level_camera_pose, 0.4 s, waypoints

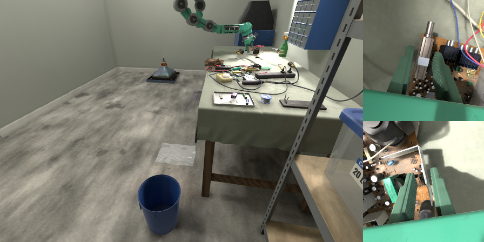R 705 370 1976, 34 94 -5, -17 0 -99, 25. L 824 368 2199, 39 92 -5, -13 0 -99, 31. Base. Camera 1118, -1 52 85, 100 1 0
R676593744534594495483500401025 L706592800539592495487500401031 B500500500

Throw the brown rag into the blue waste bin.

R675589744534594494482500402025 L703587800538592495486500401031
